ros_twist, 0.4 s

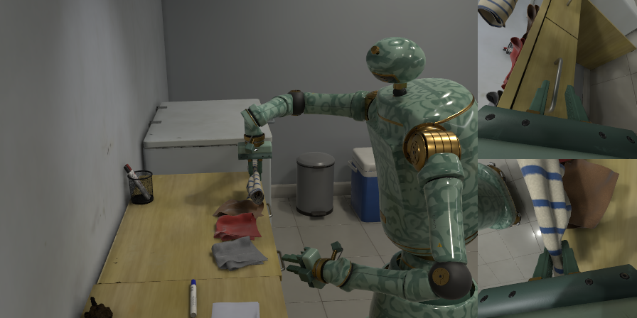R 549 -174 849, -1 -2 -100, 100 -1 -1, 16. L 468 102 678, 64 -74 -23, -36 -1 -93, 29. Base. Camera 632 1461 1482, -2 -94 -33, -100 3 -3

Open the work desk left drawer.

right_twist: {linear: {x: 0.000, y: 0.000, z: 0.000}, angular: {x: 0.00, y: 0.00, z: 0.00}}
right_gripper: {position: 0.010}
left_twist: {linear: {x: 0.033, y: -0.043, z: -0.011}, angular: {x: 0.01, y: -0.01, z: 0.00}}
left_gripper: {position: 0.026}
cmd_vel: {linear: {x: 0.000, y: 0.000}, angular: {z: 0.000}}
